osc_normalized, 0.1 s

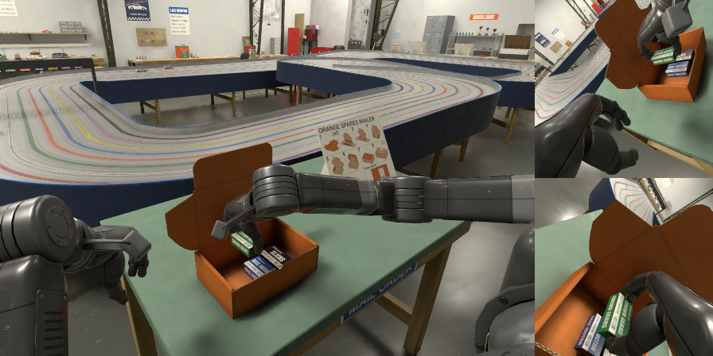R 533 40 126, 14 -25 -96, 99 4 13, 60, tips 15 8 124, 24 83 125, 6 84 125, -10 43 56, -22 42 51. L 497 289 169, 10 -10 -99, -74 66 -14, 36, tips 15 -21 125, 24 -72 126, 7 -72 125, -10 -40 66, -22 -39 60. Base. Camera 54 364 534, 71 -56 -42, -62 -79 1

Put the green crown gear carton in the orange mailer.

[0.002, 0.009, -0.009, 0.003, -0.001, -0.005, 0.05, 0.000, 0.000, 0.000, 0.000, 0.000, 0.000, 0.000, 0.000, 0.000, 0.000, 0.000, 0.000, 0.000, 0.000, 0.000, 0.000, 0.000, 0.000, 0.000, 0.000, 0.000, 0.24, 0.000, 0.000, 0.000, 0.000, 0.000, 0.000, 0.000, 0.000, 0.000, 0.000, 0.000, 0.000, 0.000, 0.000, 0.000, 0.000, 0.000, 0.000]
